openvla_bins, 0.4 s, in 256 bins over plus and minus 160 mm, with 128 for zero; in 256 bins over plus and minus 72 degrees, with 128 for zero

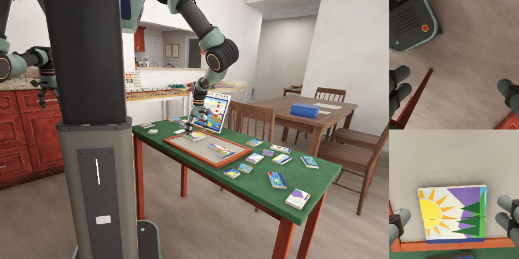R 13 7 1126, -5 95 32, -72 18 -67, 103, tips 0 -61 145, 12 59 147, -12 58 147. L -675 -109 965, -5 95 32, -97 -13 22, 103, tips 0 61 145, 12 -59 147, -12 -59 147. Base. Camera 422, 5 -95 -32

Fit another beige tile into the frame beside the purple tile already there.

124 125 129 128 129 128 186 128 135 128 128 123 128 128 121 128 128 128 128 128 128 128 210 128 128 128 128 128 128 128 128 128 128 128 128
